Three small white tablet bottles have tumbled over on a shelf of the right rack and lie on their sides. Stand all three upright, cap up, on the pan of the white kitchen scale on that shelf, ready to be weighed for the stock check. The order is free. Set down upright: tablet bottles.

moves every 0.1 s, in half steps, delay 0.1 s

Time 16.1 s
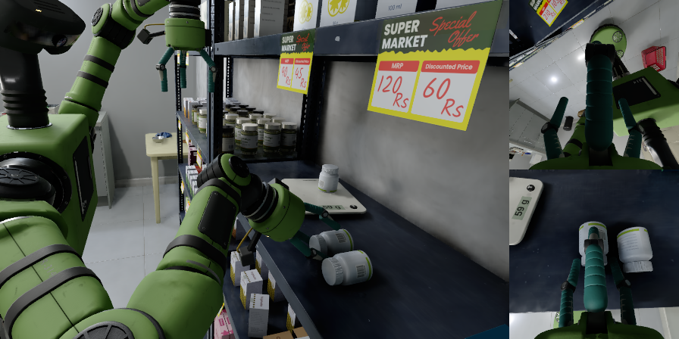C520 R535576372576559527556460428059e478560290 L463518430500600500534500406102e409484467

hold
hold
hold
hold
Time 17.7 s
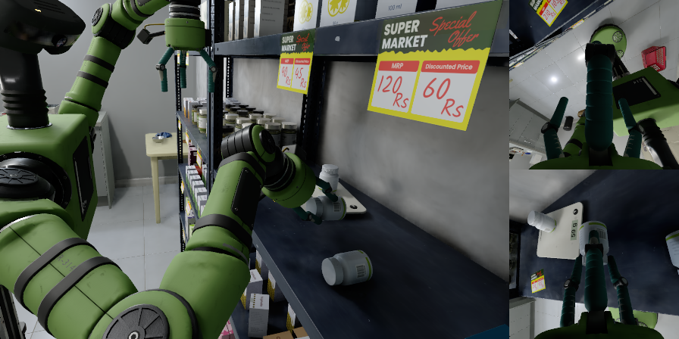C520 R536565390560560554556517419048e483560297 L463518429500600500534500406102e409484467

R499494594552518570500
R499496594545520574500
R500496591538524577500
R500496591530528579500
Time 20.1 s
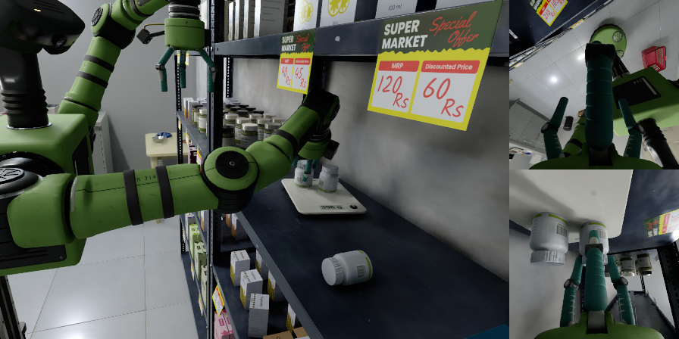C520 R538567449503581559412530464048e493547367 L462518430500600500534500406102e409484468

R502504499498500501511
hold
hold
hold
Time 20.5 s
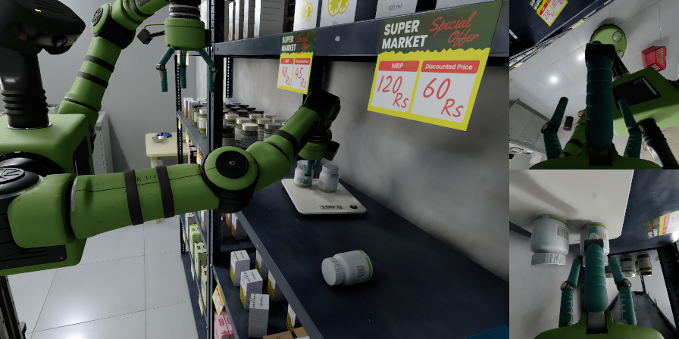C520 R538567449502581559411529464060e493546367 L463518430500600500534500406102e409484468

R498494496
R497484488501500497500
R498478477500494491500
R498480463500482478500
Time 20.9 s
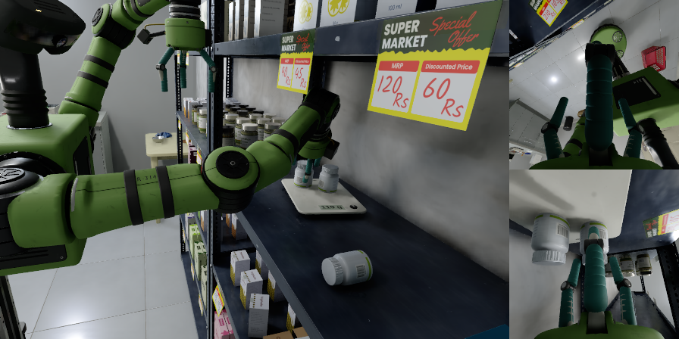C520 R538565447504581559412531463060e493546365 L463518430500600500534500406102e409484468

R496492446498468463500
R495506427496456451500
R492518410492448442500
R492526402490446438500
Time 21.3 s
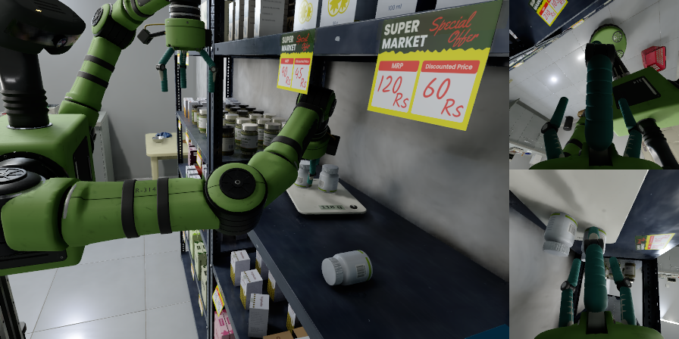C520 R537565436512580559433550445060e497552350 L463518430500600500534500406102e409484468

R490528398487448437500e503544383
R489526396484450439500e493542385
R488522393482452440500
R489518390477452440500
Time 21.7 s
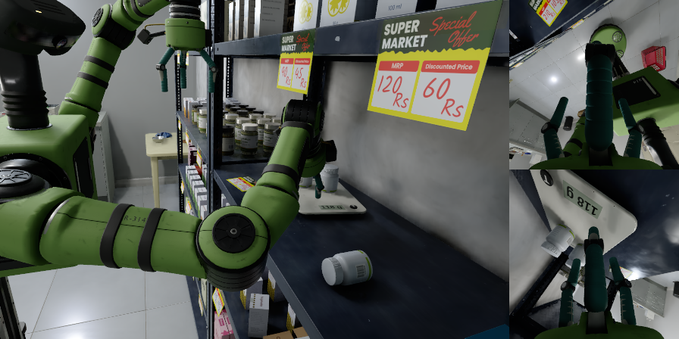C520 R536569421522579557469561428060e497557335 L463518429500600500534500406102e409485467

R489516387474454442500
R489510385472456442500
R488506384468460444500
R487502382466462443500
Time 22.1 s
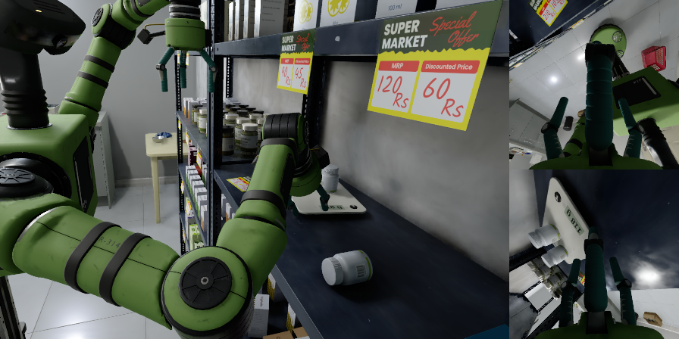C520 R534572401535577553511553416060e493560316 L463518430500600500534500406102e409484467

R487496382462464445500
R487492382459464449500
R486488380456466450500
R486486380452468452500
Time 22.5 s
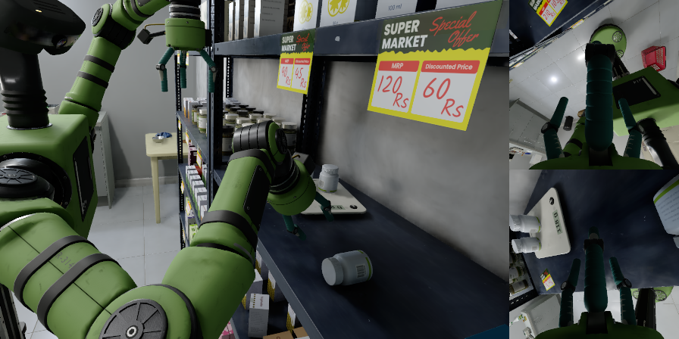C520 R531571381549574546543525413060e483559297 L463518430500600500534500406102e409484467

R488482384449472456500
R490482389449476458500
R495482402451478464500
R499486420455482471500
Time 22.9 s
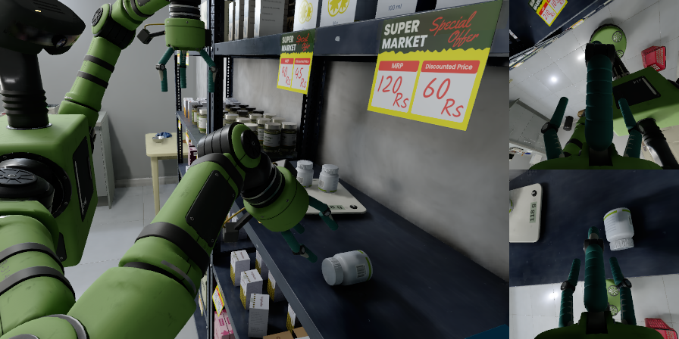C520 R529568359564570532559482421060e468553281 L463518429500600500534500406102e409484467

R505492446465488479500
R510500471476494487500
R511504490
R509506500495498498500
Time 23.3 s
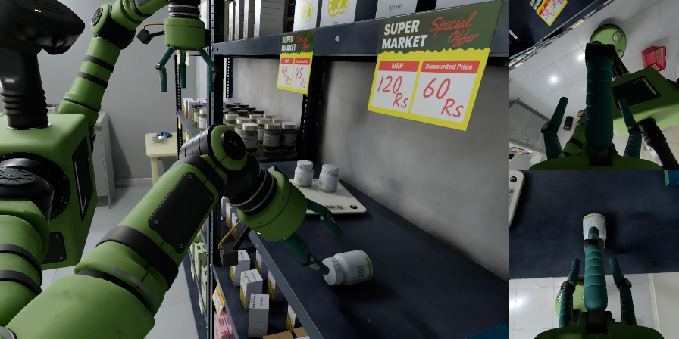C520 R530567352569568525561464429060e464552278 L463518429500600500534500406102e409484467

hold
R503502501
hold
hold
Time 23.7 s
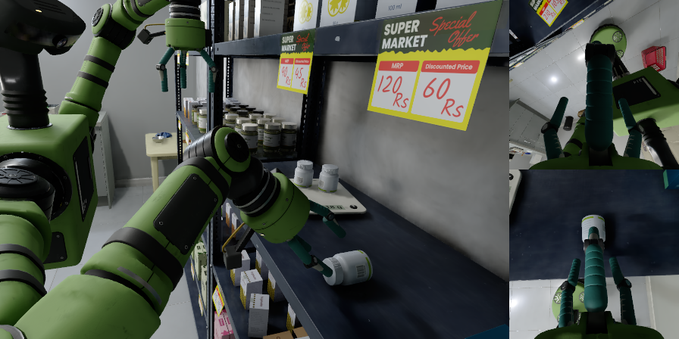C520 R531567352569568524561463430060e465552278 L463518430500600500534500406102e409484467

hold
hold
R511508504502500495500
R520516508504500489500
R527528509506500484500
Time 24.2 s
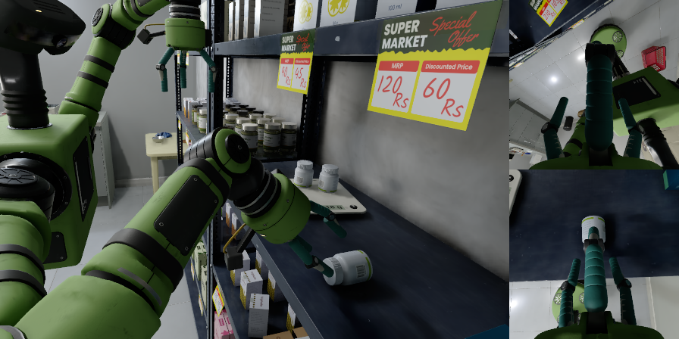C520 R532568353571566525560462430060e465553278 L463518430500600500534500406102e409484467

R528532511506500484500
R524532508505500487500
R520530508505500491500
R513524505
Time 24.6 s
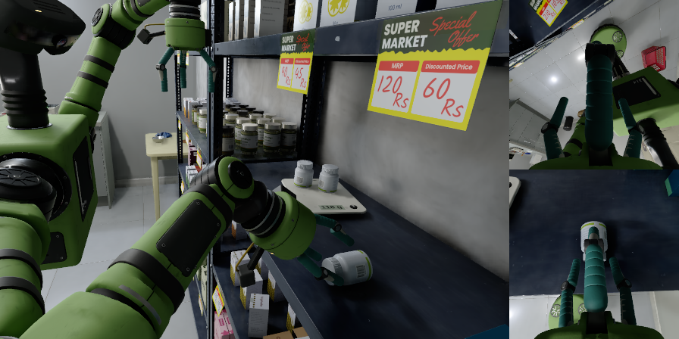C520 R537574355576560527557460429060e464555278 L463518430500600500534500406102e409484467

R510518502
hold
hold
hold
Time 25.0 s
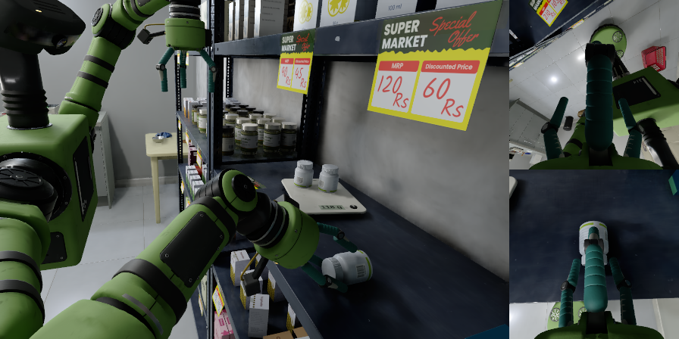C520 R538576355576559527557460428060e464555278 L463518430500600500534500406102e409484467

R500500500500500500474
hold
hold
hold
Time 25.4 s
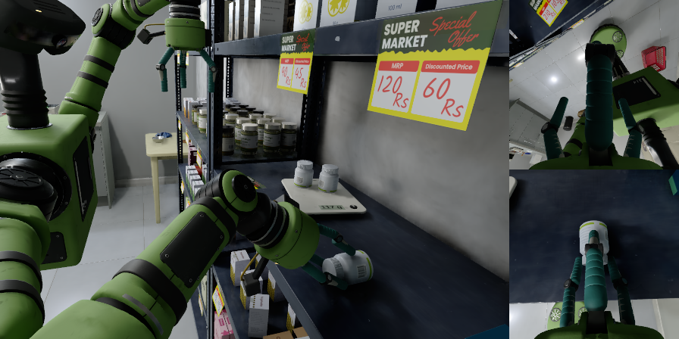C520 R538576355576559527557460428048e464555278 L463518430500600500534500406102e409484467

hold
hold
hold
R501484502
R500470504
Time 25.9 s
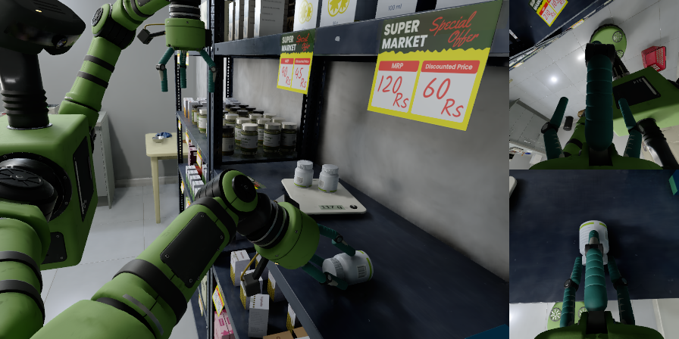C520 R538576355576559527557460428048e464555278 L463518430500600500534500406102e409484467

R503454519508502503500
R503450538521504507500
R507452564540508514500
R507464583556510524500
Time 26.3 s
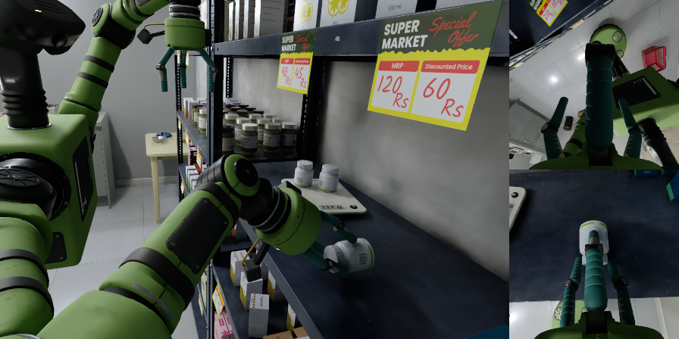C520 R538569359575559530557466425048e469556281 L463518429500600500534500406102e409484467

R510478593565512533500
R508488598569512540500e547516546
R507494597568514547500e543516548
R506496595566516552500
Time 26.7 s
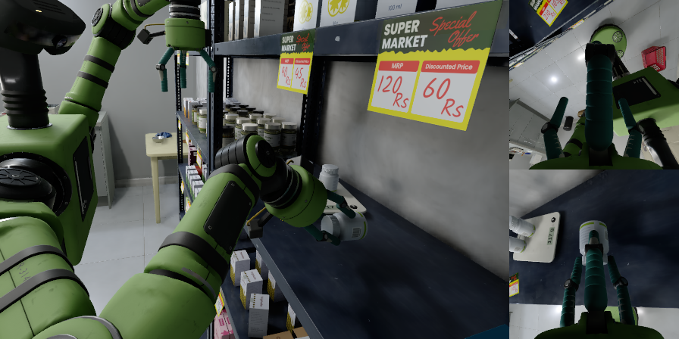C520 R540565374566558547553507416048e477559289 L463518430500600500534500406102e409485467

R505496593562518559500
R503500592556518564500
R502496590549520569500
R504494589542522573500
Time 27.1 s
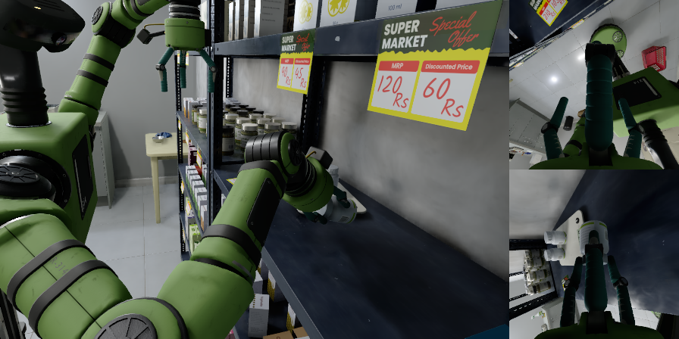C520 R541565390551560562533553422048e485562300 L463518430500600500534500406102e409483468

R503494588537524575500
R502494586529526577500
R499492585523528578500
R498492583514532580500
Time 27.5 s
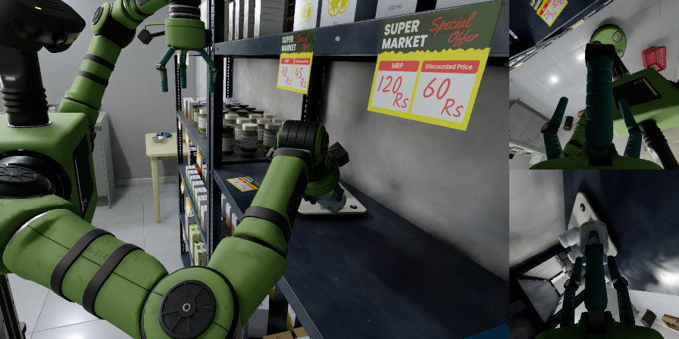C520 R541564405532565569493575434048e493562316 L463518430500600500534500406102e409483468

R498492583508534581500
R499494580501538580500
R500496578495540576500
R499500572488542571500
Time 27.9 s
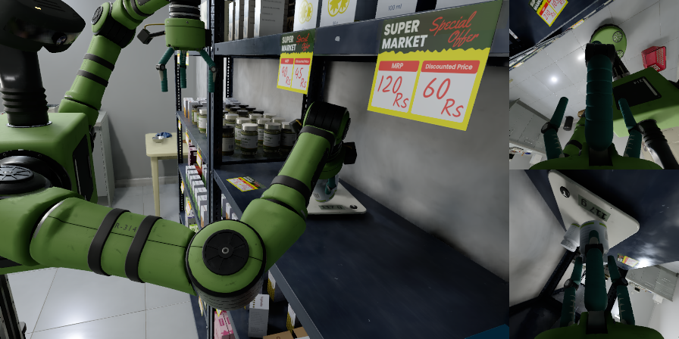C520 R541563419513572568446563444048e497555335 L463518430500600500534500406102e409483468

R498506559484538559500
R497512544485534547500
R498518528490524529500
R500520513494514516500
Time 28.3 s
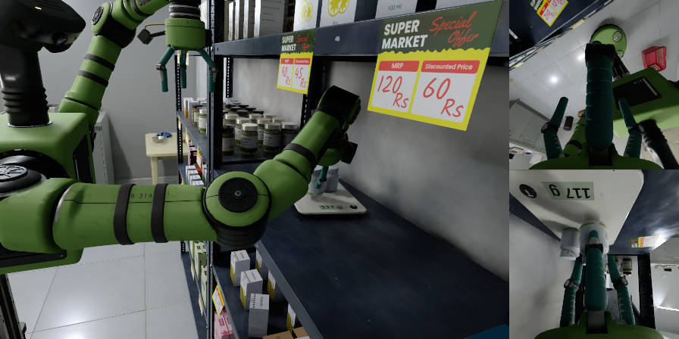C520 R541564429500580560418534455048e497548350 L463518430500600500534500406102e409483468

R502520504
R502516499
R500510500
hold
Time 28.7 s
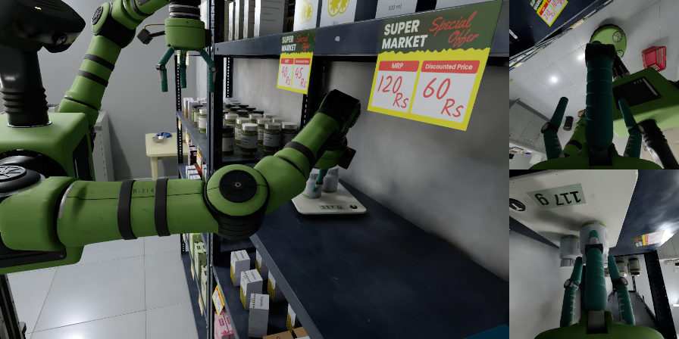C520 R541567430499581559415530458048e497549351 L463518429500600500534500406102e409483468

hold
hold
hold
R502500499500500500500
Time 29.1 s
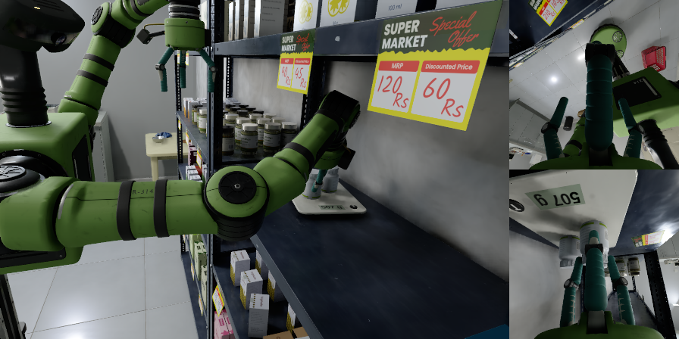C520 R541567431499581559415530458048e497549351 L462518430500600500534500406102e409483468

hold
hold
hold
R500500500500500500511
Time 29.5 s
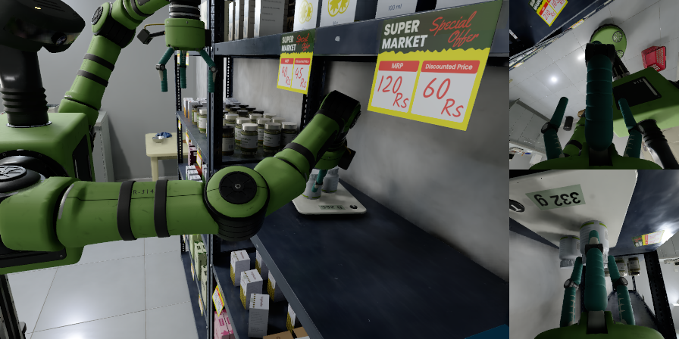C520 R541567430499581559414530458048e497549351 L463518430500600500534500406102e409483468

hold
hold
hold
R501496497
